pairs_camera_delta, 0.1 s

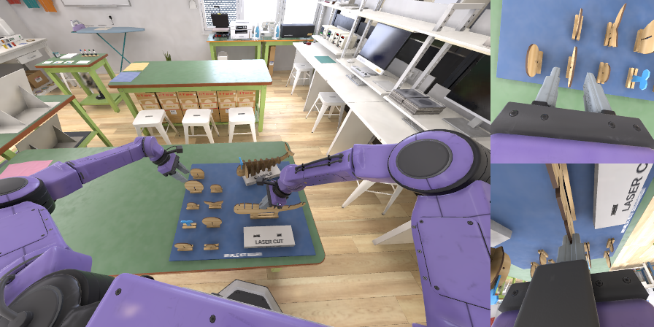R 77 177 691, -42 61 67, 4 75 -66, 3. L -284 57 767, 44 58 69, 3 75 -66, 40. Base. Camera 761, 0 -66 -75

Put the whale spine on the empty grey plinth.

R: position x=+0 y=-9 z=-10 grip=-3 | L: position x=+0 y=+0 z=+0 | base forward=+0 left=+0 turn_left=+0.0
